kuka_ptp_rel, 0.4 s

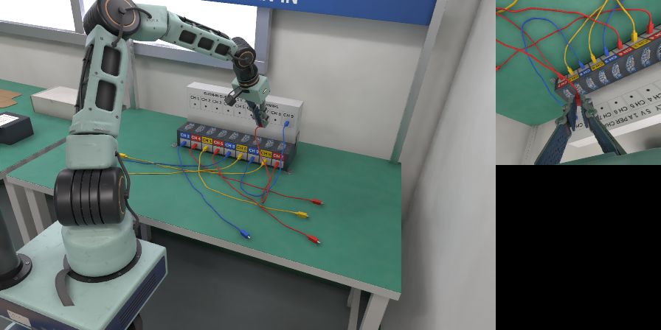R joints -29 40 -57 91 50 42 -29, 680 -124 190, 48 -13 -87, 26 97 0, 11. Torso joints 291. Base. Camera -407 -434 674, 82 26 -50, 34 -94 6

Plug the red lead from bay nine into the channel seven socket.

PTP_REL {A1 6.19, A2 3.94, A3 7.02, A4 -9.13, A5 1.51, A6 3.07, A7 -6.20}
GRIP(0.0)
